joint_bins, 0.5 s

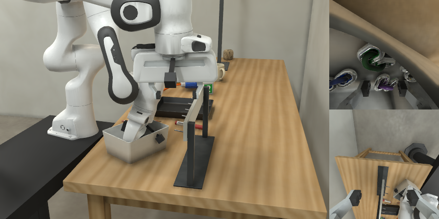R joints 46 10 -28 99 7 70 95, 642 -147 350, 3 5 -100, -98 -18 -4, 80. L joints 60 13 -31 151 51 37 -11, 378 164 27, -28 -26 -93, 14 -96 23, 48. Camera 891 -997 639, -29 89 -35, 95 31 -1

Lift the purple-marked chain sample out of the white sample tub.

128 128 128 128 128 128 128 255 129 133 124 121 108 144 145 153
